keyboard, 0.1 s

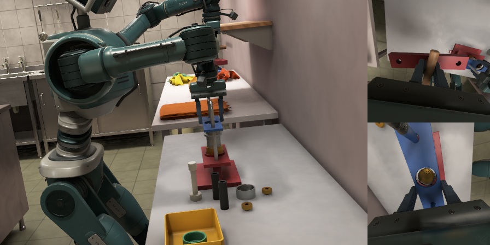R 54 308 1354, 0 100 -1, -100 0 0, 56. L 103 127 1630, -1 100 0, 0 0 -100, 22. Base. Camera 496, -2 22 97, 99 11 0

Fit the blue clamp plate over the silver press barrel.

R> x10 L> x22
